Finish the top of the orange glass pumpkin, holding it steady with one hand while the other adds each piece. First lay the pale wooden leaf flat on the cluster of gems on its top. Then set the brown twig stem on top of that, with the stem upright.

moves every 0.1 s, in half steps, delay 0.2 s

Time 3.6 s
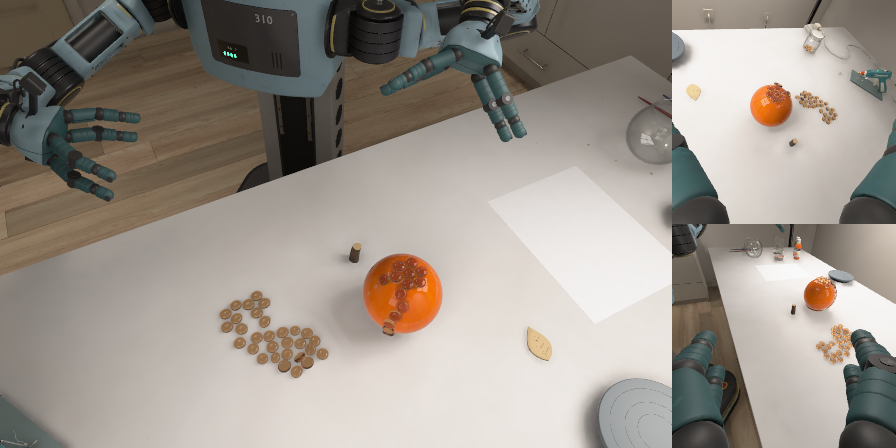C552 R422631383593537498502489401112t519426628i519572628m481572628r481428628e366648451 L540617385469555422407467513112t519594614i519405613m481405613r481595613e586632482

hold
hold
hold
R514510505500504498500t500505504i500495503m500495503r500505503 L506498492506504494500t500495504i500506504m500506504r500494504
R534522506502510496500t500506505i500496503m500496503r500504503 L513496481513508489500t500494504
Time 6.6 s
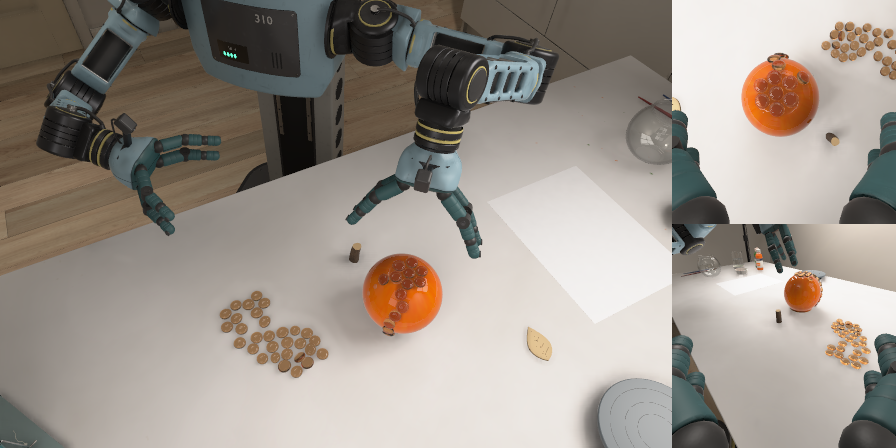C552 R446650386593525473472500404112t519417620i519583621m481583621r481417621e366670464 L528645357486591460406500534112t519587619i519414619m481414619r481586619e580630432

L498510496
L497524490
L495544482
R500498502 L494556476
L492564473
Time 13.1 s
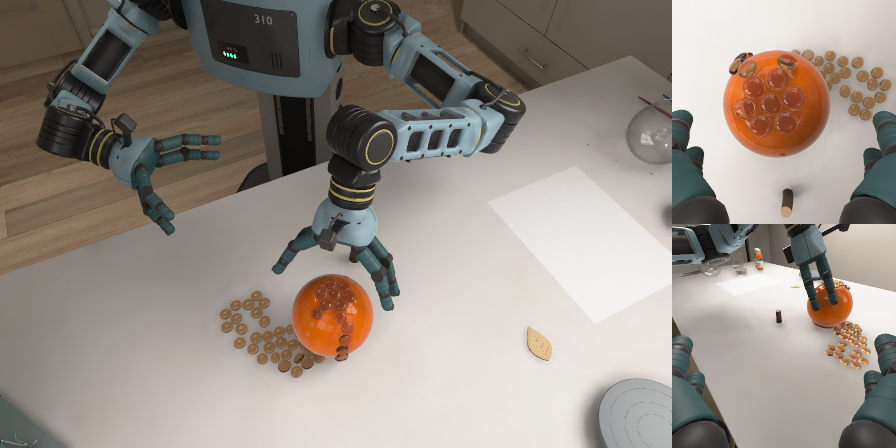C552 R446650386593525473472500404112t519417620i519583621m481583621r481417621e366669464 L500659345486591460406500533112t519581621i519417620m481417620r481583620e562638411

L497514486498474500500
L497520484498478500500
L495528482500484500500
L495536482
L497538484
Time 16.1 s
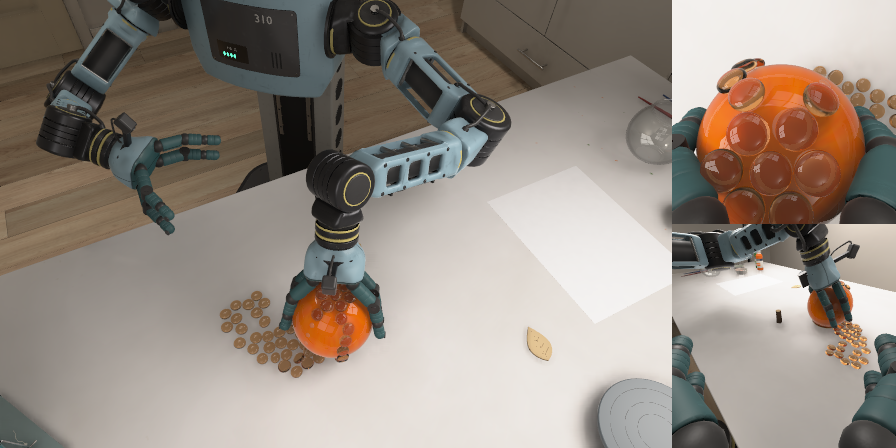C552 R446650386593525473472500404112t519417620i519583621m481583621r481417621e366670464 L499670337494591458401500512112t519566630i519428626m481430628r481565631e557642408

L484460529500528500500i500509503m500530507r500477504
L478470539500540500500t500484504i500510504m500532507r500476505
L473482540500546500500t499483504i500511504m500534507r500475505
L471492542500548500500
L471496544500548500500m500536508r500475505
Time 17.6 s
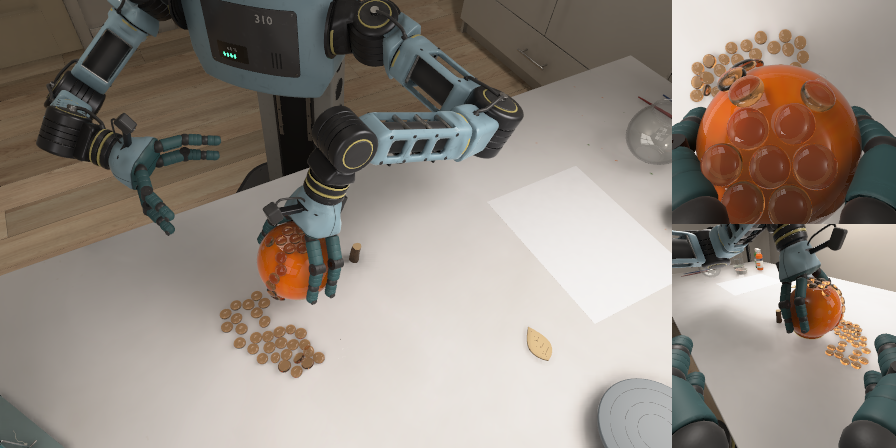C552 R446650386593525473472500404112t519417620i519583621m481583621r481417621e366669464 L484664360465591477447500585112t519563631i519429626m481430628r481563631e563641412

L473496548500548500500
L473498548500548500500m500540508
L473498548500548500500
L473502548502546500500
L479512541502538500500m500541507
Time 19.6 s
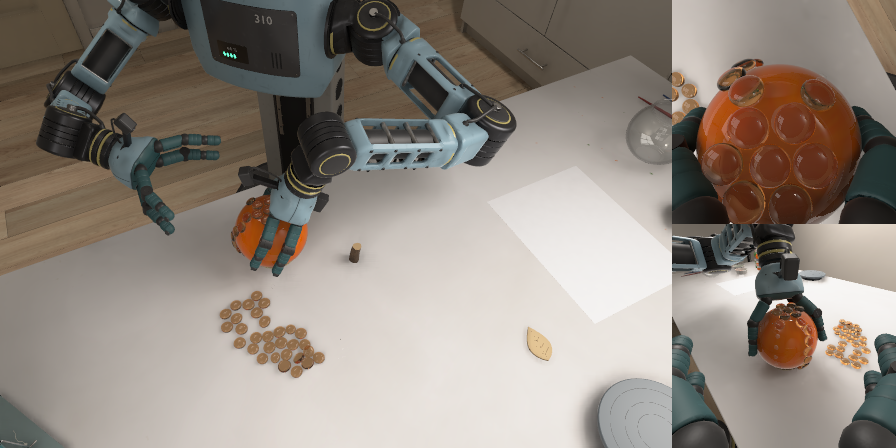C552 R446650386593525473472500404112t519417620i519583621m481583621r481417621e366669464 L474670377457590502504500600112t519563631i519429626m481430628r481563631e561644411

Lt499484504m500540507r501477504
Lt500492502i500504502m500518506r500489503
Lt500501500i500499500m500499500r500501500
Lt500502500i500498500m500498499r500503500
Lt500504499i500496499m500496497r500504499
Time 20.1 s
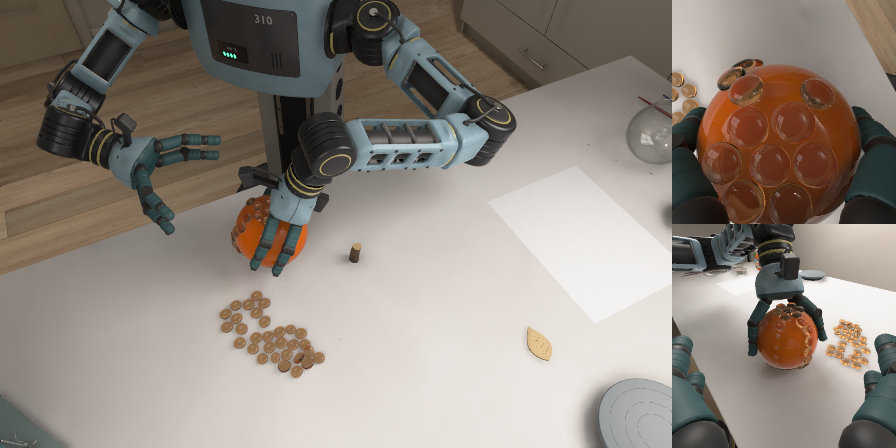C552 R446650386593525473472500404112t519417620i519583621m481583621r481417621e366669464 L474670377456590502504499600112t519563631i519429626m481430628r481563631e561644411

Lt500512494i500489494m500487492r500512494
Lt500518489i500486491m500478486r500518489
Lt500515491i500490494m500482489r500515490
Lt500506495i500498498m500494496r500508494
Lt500500499i500501501m500506503r500502499
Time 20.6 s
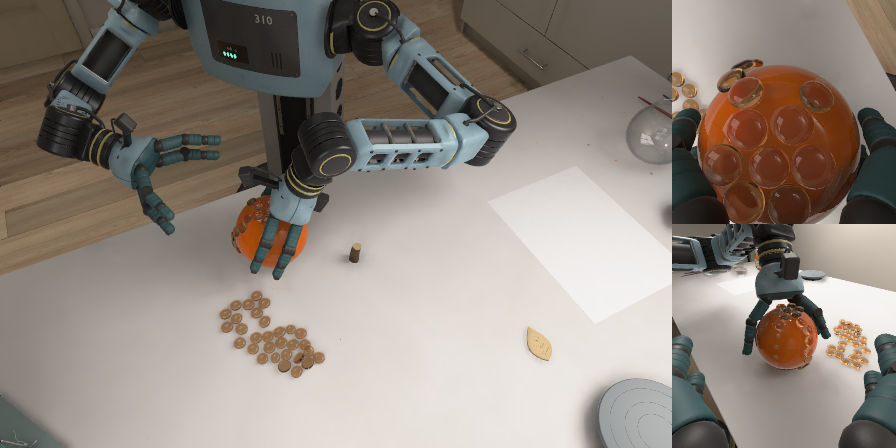C552 R446650386593525473472500404112t519417620i519583621m481583621r481417621e366669464 L474670377457590502504500600112t519579623i519418621m481413619r481577625e561644411

Lt500498501i500502501m500510506r500499500
Lm500508505
Lr500499500
L502496502
L508488503498498498500
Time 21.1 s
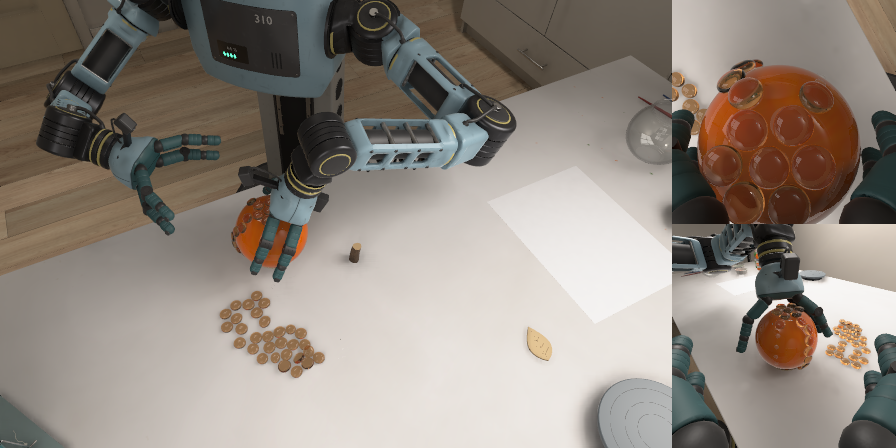C552 R446650386593525473472500404112t519417620i519583621m481583621r481417621e366669464 L474670377457590502504500600112t519581621i519418621m481417621r481581621e561644411

L514474501m500501500
L520458501
L526444502500500498500
L530434500
L530432500
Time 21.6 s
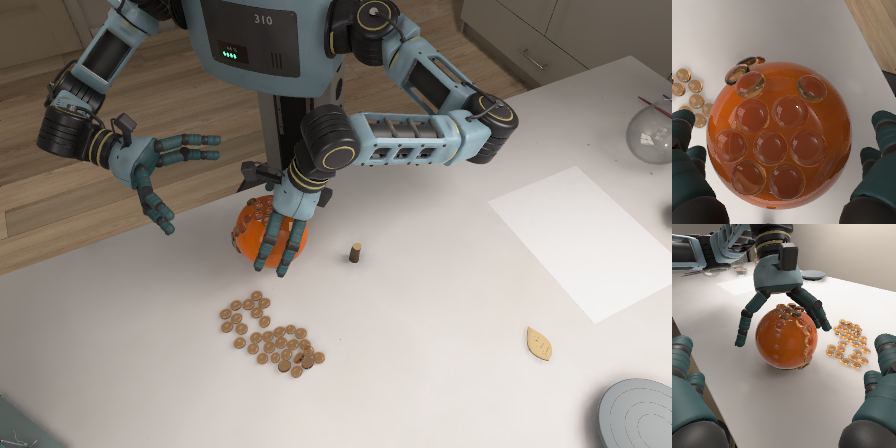C552 R446650386593525473472500404112t519417620i519583621m481583621r481417621e366669464 L476665377457590501503500600112t519581622i519419621m481419622r481580622e562642412

L530430500
L526440502
L522452501
L514470503
hold
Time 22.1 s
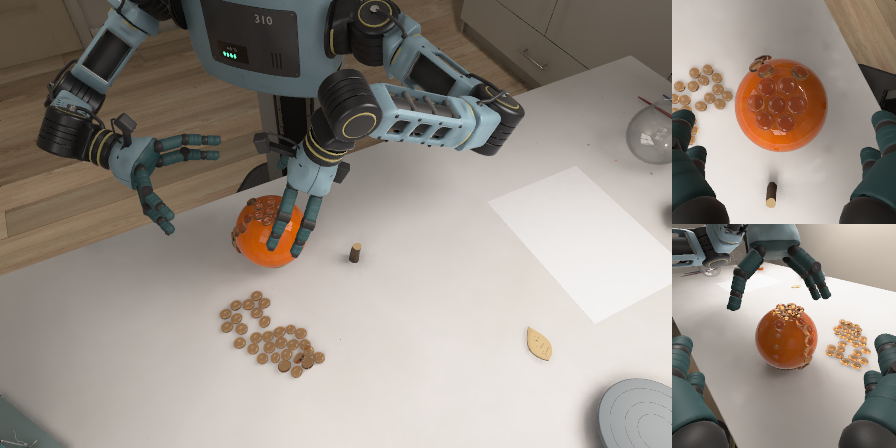C552 R446650386593525473472500404112t519417620i519583621m481583621r481417621e366669464 L483651377458591501503500600112t519581622i519419621m481419622r481580622e563638412

hold
hold
hold
Lt500499501i500501501m500501501r500500501
Lt500496504i500505504m500505504r500496504
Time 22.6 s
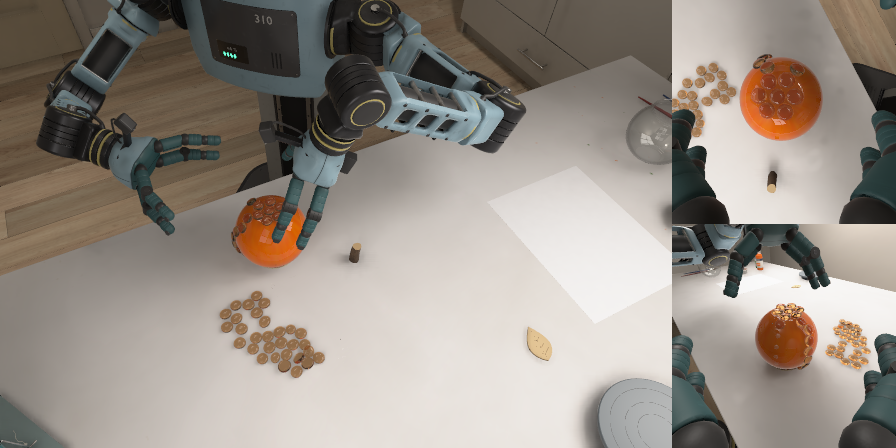C552 R446650386593525473472500404112t519417620i519583621m481583621r481417621e366669464 L484649377458591501503500600112t519581622i519419621m481419622r481580622e563637412

Lt500490507i500510507m500510507r500490507
Lt500487508i500514508m500513508r500487508
Lt500489506i500512507m500511507r500488507
Lm500507504
Lr500496502
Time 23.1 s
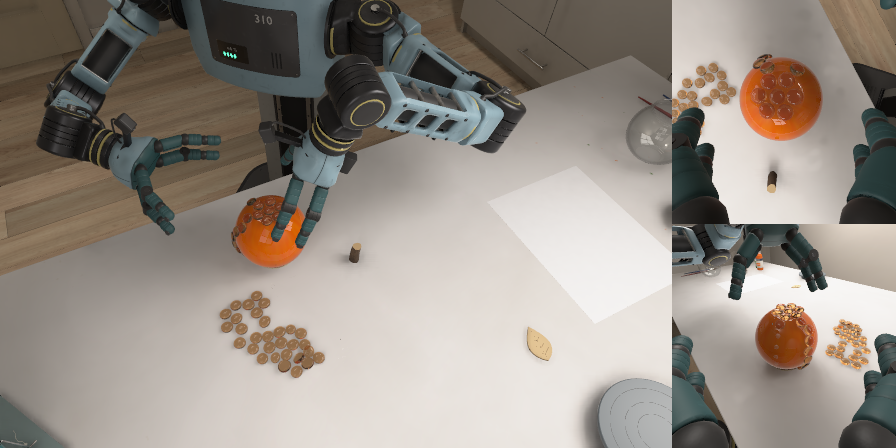C552 R446650386593525473472500404112t519417620i519583621m481583621r481417621e366669464 L484649377458591501503500600112t519570629i519428628m481429628r481572628e563637411

hold
Lt500499500i500502500m500502500r500498500
R506504500 L508498497500494500500t500487500i500512500m500513500r500488500
R516512497 L523498487500484500500i500512500r500488500
R533524490 L541496479500472502500t500488500i500512500m500511500r500489500
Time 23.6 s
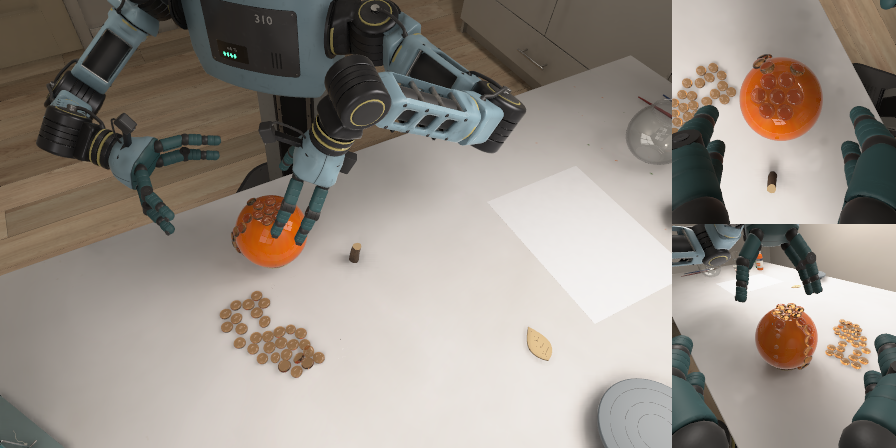C552 R446650386593525473472500404112t519417620i519583621m481583621r481417621e366670463 L484649377458591501503500600112t519566631i519435631m481434631r481565631e563637412

R547536485 L556496471500464504500t500489500i500511500m500511500r500489500
R555542481 L564496468500458504500t500488496i500512498m500511499r500489499
R559546480 L566498466498454504500t500488492i500512494m500511496r500489495
R559544480 L568498464498454504500t500485485i500513488m500511489r500489489
R559542482 L568498464498454504500t500485484i500516483m500517482r500483482
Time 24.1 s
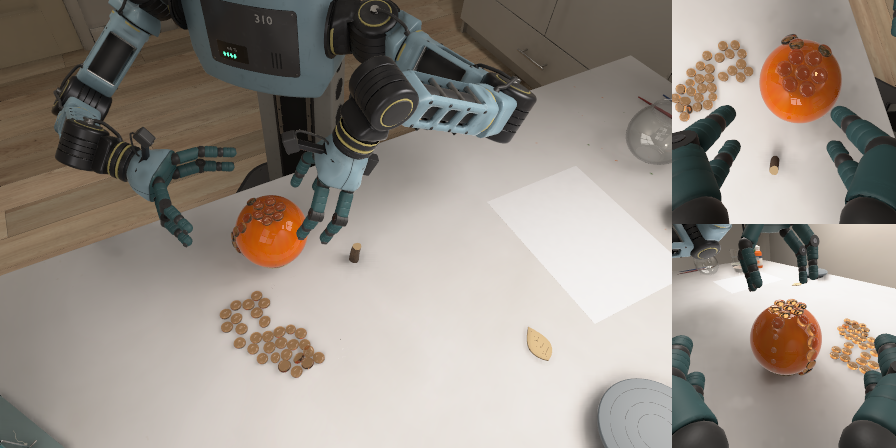C552 R454657383593525473472500404112t519417621i519583621m481583621r481417621e372672460 L494648371457590492480499598075t519544630i519453631m481453631r481547631e570636419

R555538483 L568498464498454502500t500488487i500514485m500515484r500485484
R551530485 L568498464498454502500t500492491i500511488m500512487r500488487
R545524487 L568500464498454502500t500497497i500504495m500507492r500493492
R543520489 L570502464496454504500t500498498i500502497m500502497r500498497
R541516491 L572504464496454502500t499500500i500499500
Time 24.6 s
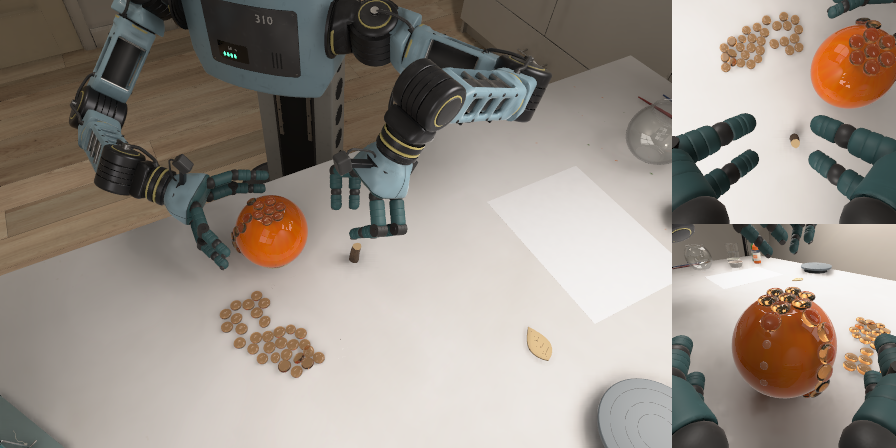C552 R467665378593525473472500404112t519417621i519583621m481583621r481417621e380674457 L509648362460589476448499585037t519526610i519473612m481472612r481527612e577633428

R537512492 L572504464496454502500t500498499i500503499m500502500r500498500
R526508496 L573506462496454502500t500501500i500501500m500501500r500499500
R514504497 L575508463496454502500t500498499i500503499m500503499r500497499
L577510463496452502500t500500499i500499500m500499500r500501500
L577512463496452502500t500498499i500502499m500502499r500498499
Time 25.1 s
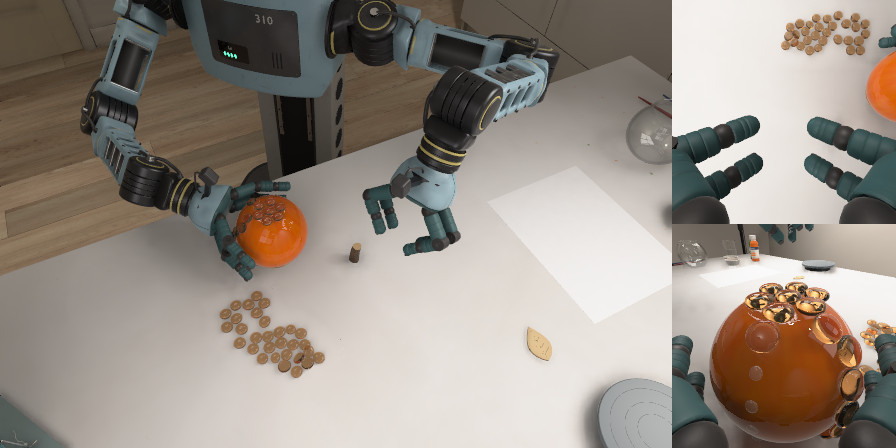C552 R475669376593525473472500404112t519417621i519583621m481583621r481417621e385675454 L525650354469587462422499563034t518525610i519475611m481475610r481525610e581630435

L577512461494452500500t500501501i500500499m500500499r500501500
L579516461494454500500t500501501
L579518459494454500500
L581520459496454500500
L583522459496454500500
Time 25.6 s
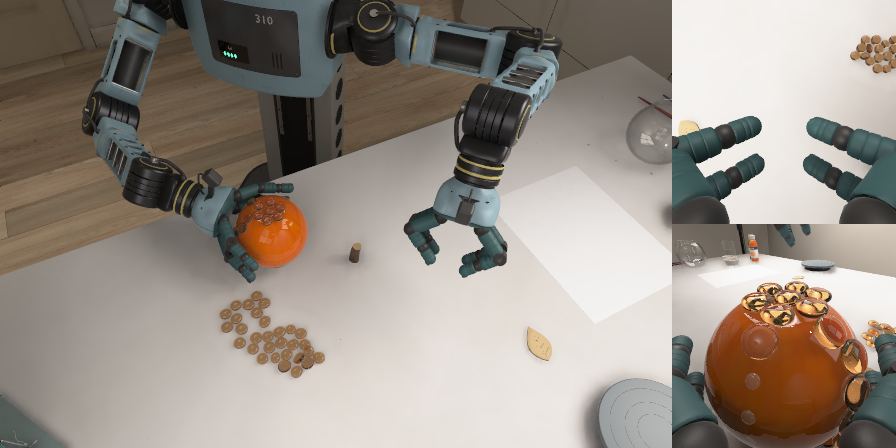C552 R475669376593525473472500404112t519417621i519583621m481583621r481417621e385675454 L543653345483585451405499532033t518525610i519475610m481476609r481525610e583629438

L585526459496454500500
L587528457494454500500
L587530457494454498500
L589534458494454498500
L587538455494454498500
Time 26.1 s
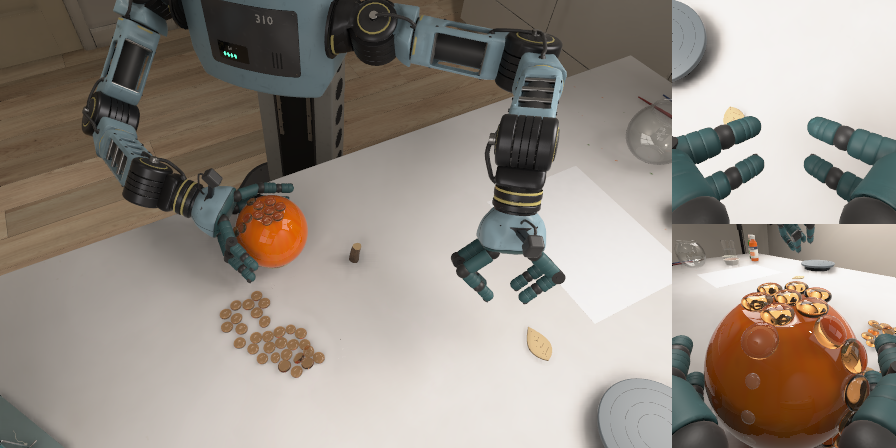C552 R475669376593525473472500404112t519417621i519583621m481583621r481417621e385675454 L562658335500584446400499498034t518525610i519475610m481476609r481525610e582630436

L575548463496460498500
L554560473496470496500
L531564486496482496500
L514558495
L504540500
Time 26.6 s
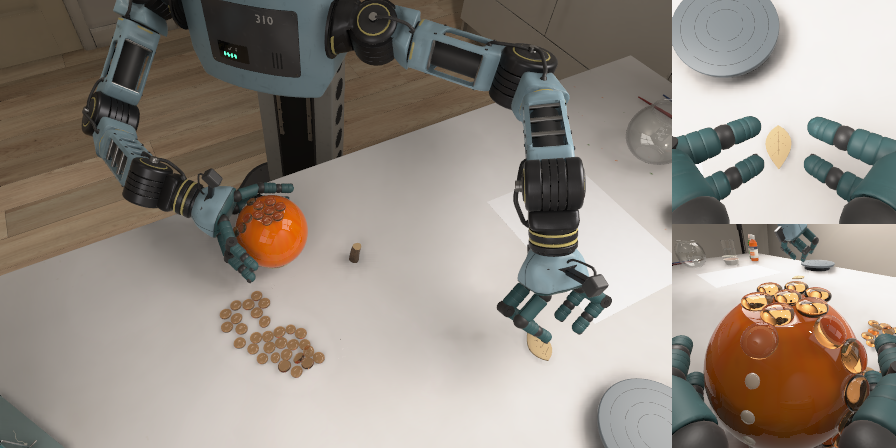C552 R475669376593525473472500404112t519417621i519583621m481583621r481417621e385675454 L579668327517583446405500470034t518525610i519475610m481476609r481525610e580634432

L500520502
L498506504500500500500
hold
hold
L498498502
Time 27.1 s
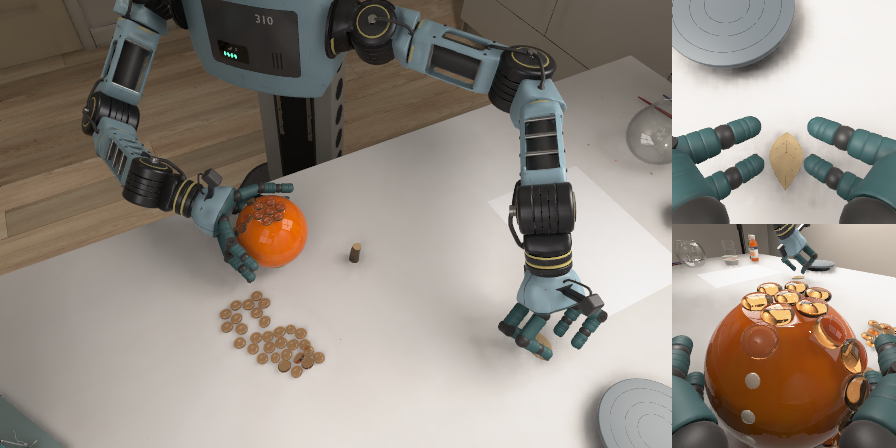C552 R475669376593525473472500404112t519417621i519583621m481583621r481417621e385675454 L580675326519582446405500468034t518525610i519475610m481476609r481525610e580634432

hold
hold
L498502500500502500500
L498506500
L498510498500504500500
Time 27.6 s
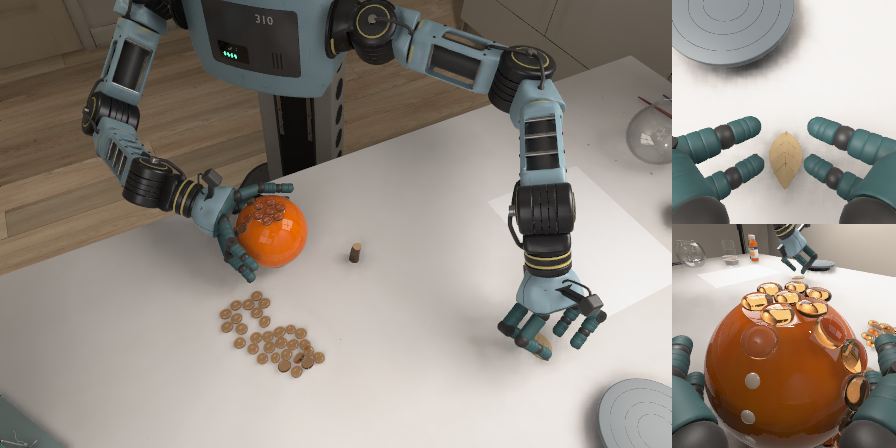C552 R475669376593525473472500404112t519417621i519583621m481583621r481417621e385675454 L580675326518582446405500468034t518525610i519475610m481476609r481525610e580635432

L498512498
L498512498498504500500
L498512498
L498508500
L498506502500502500500
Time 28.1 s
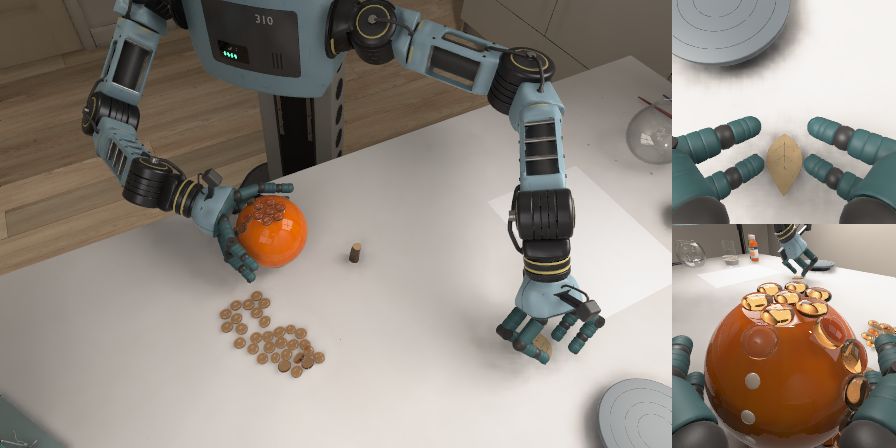C552 R475669376593525473472500404112t519417621i519583621m481583621r481417621e385675454 L579678325517582445405500470034t518525610i519475610m481476609r481525610e580635432

L498506502
L498506502
L500498502
hold
hold
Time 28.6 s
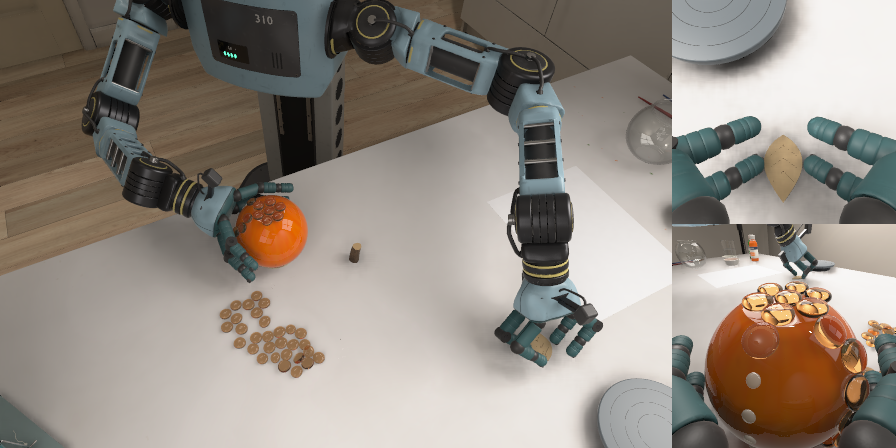C552 R475669376593525473472500404112t519417621i519583621m481583621r481417621e385675454 L579680325516582445404500471034t518525610i519475610m481476609r481525609e579635432

hold
hold
hold
Rt500506504i500493505m500493505r500507505 Lt500495499i500505499m500505500r500494500
Rt500512507i500487508m500487508r500513508 L498500502t500490499i500510499r500490500
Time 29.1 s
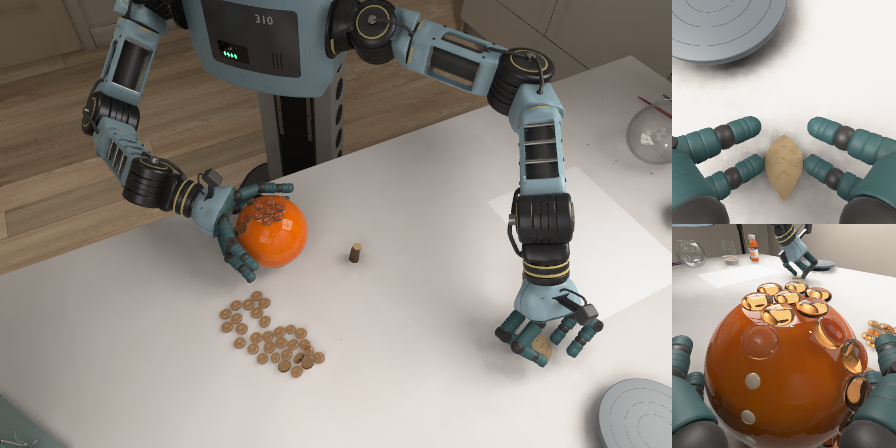C552 R475669376593525473472500404112t519417621i519583621m481583621r481417621e385675454 L579679325516582445404500471034t518525610i519475610m481476609r481525609e580635432

Rt500511507i500488508m500488508r500512508 Lm500505500
Rt500513507i500501499m500488507r500512507 Lt500495500i500505500m500505500r500495500
Rt500511505m500502499r500511505 Lt500501500i500500499m500501500r500499500
Rt500499500i500498501m500499500r500501500 Lt500500499i500501498m500504497r500497497
Rt500499499i500490505m500494502r500504501 Lt500498498i500503497m500506496r500494496
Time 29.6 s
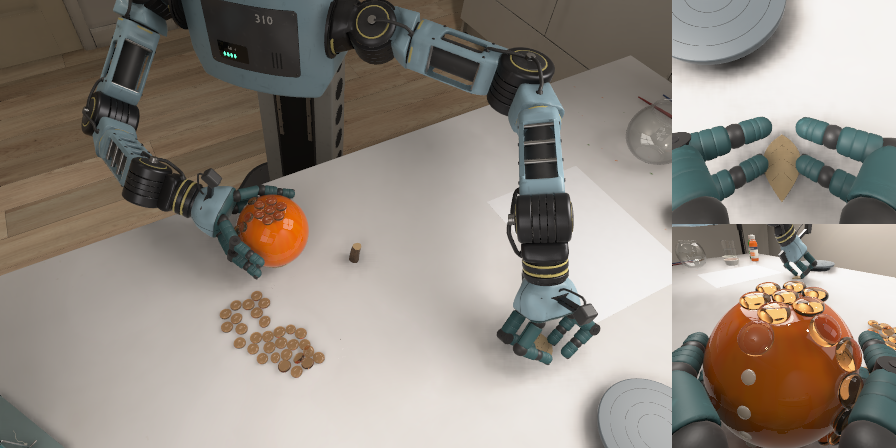C552 R475669376593525473472500404112t519430629i519574626m481570629r481430629e385674454 L579679325516582445404500471016t518516609i519484609m481479610r481518610e579635432

Rt500500499i500487506m500487505r500504501 L500498502
Rt500503501i500490505m500492504r500506502 L500484502
Rt500505502i500491504m500492503r500507503 L500468502i500501500
Rt500505503m500493503r500509504 L496452504498502500500
Rm500492503r500510504 L487446509500506500500
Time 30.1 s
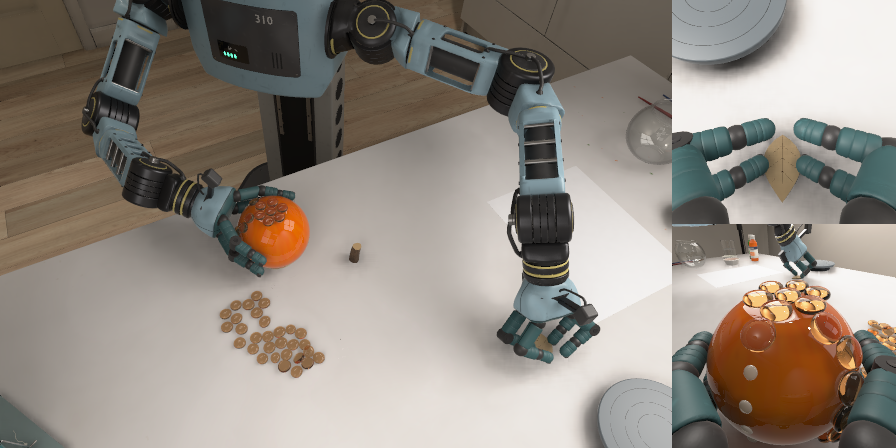C552 R475669376593525473472500404112t519432629i519567630m481566630r481433629e385674454 L579679325516582445404500471012t518514607i519486606m481480609r481518609e580635432

L471446516500516500500
Rr500509503 L452450527500526500500
L436458536500536500500
L423466541500542500500
L419470543500544500500
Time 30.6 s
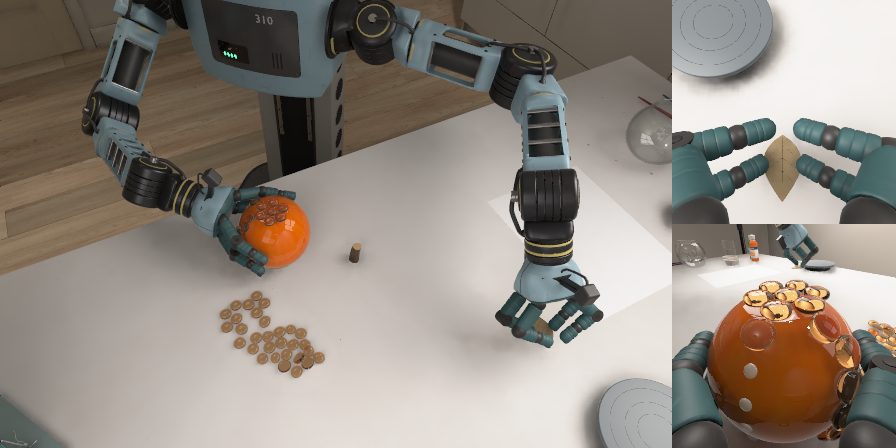C552 R475669376593525473472500404112t519432630i519567630m481566630r481433630e385675454 L574668328511582443402500481012t518514607i519486606m481480609r481518609e581632435

L417470543500546502500
L417470543502546502500
L417472543502548502500
L417472543502548500500
L417472543502548502500
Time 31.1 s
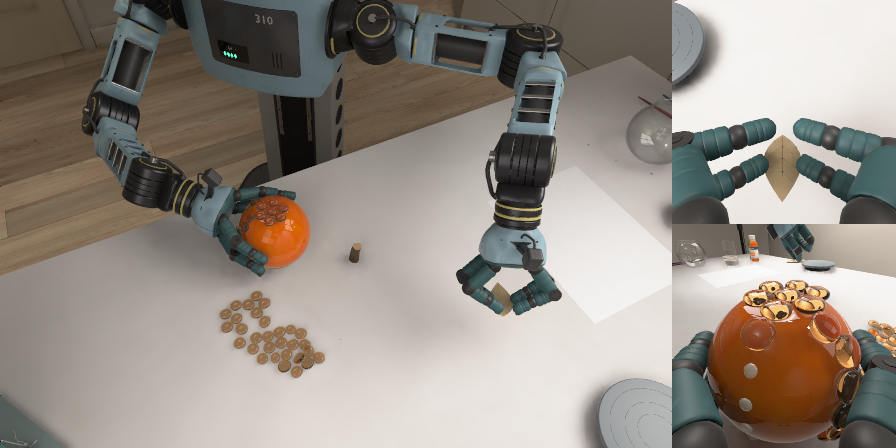C552 R475669376593525473472500404112t519432630i519567630m481566630r481433630e385675454 L556661336493582443401501513012t518514607i519486606m481480609r481518609e584627440

L417474543502546502500
L417474543500546502500
L415474543500546502500
L415474541500548502500
L417476541502548500500
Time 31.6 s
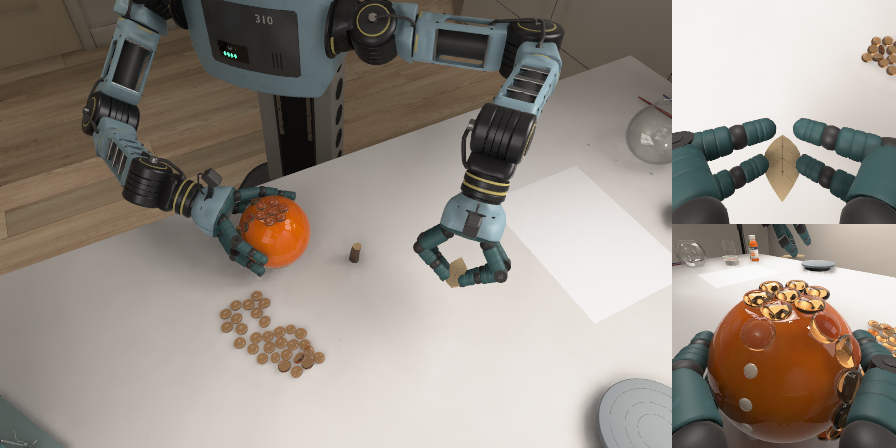C552 R475669376593525473472500404112t519432630i519567630m481566630r481433630e385675454 L538656345474582449411501546012t518514607i519486606m481480609r481518609e584626441

L417476541500548500500
L417478541500546500500
L415476539500546502500
L417478539502546502500
L417478539502548502500
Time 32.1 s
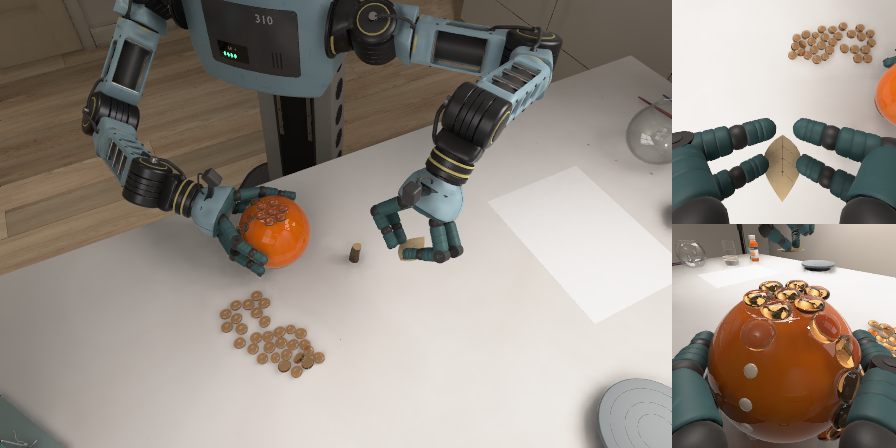C552 R475669376593525473472500404112t519432630i519567630m481566630r481433630e385675454 L520651354459582461432501573012t518514607i519486606m481480609r481518609e582630436

L417480539500548500500
L417480539500546500500e465524446
L417480539500546500500e461522445
L417482539500546502500e457518445
L418482537500546502500e453518445
